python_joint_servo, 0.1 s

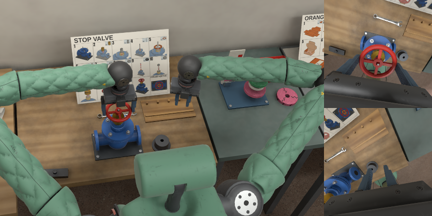R joints 123 58 -114 130 -75 82 90, 579 -238 992, 0 0 -100, -38 -93 0, 33. L joints 114 34 -100 124 -72 83 -98, 576 22 1021, 0 0 -100, -8 -100 0, 99. Torso joints 553. Base. Camera -459 309 2437, 56 -25 -79, -29 -95 10
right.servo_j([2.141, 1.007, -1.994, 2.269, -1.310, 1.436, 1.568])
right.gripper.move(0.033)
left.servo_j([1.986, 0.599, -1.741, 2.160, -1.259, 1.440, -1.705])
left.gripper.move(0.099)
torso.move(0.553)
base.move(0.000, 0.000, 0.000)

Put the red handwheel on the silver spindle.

left.servo_j([1.981, 0.600, -1.743, 2.161, -1.265, 1.438, -1.705])
left.gripper.move(0.089)
